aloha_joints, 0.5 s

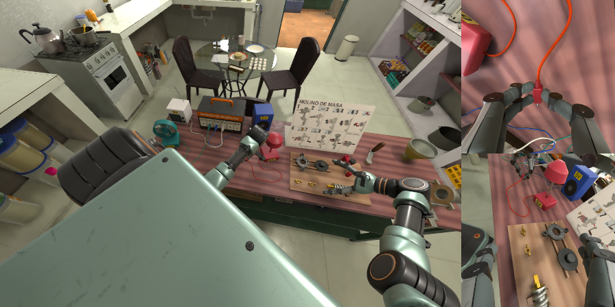R joints 43 2 41 52 -87 -28, 625 -80 146, 0 77 -64, 92 25 30, 126, tips 0 -75 146, 12 74 147, -12 74 147. L joints 10 1 91 -11 -99 -2, 483 292 64, 3 21 -98, -100 1 -3, 9, tips 0 12 145, 12 -14 146, -12 -13 147. Torso joints 803. Base. Camera 106 48 772, 40 38 -83, 68 -73 0
[0.182, 0.019, 1.586, -0.192, -1.731, -0.041, 0.07, 0.000, 0.012, 0.145, 0.012, -0.014, 0.146, -0.012, -0.013, 0.147, 0.756, 0.037, 0.715, 0.901, -1.526, -0.495, 1.00, 0.000, -0.075, 0.146, 0.012, 0.074, 0.147, -0.012, 0.074, 0.147, 0.803, 0.000, 0.000, 0.000]

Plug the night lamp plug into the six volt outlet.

[0.152, 0.169, 1.635, -0.060, -1.585, -0.382, 0.00, 0.000, -0.018, 0.125, 0.012, 0.011, 0.134, -0.012, 0.012, 0.133, 0.757, 0.037, 0.714, 0.901, -1.525, -0.495, 1.00, 0.000, -0.075, 0.146, 0.012, 0.074, 0.147, -0.012, 0.074, 0.147, 0.803, 0.000, 0.000, 0.000]
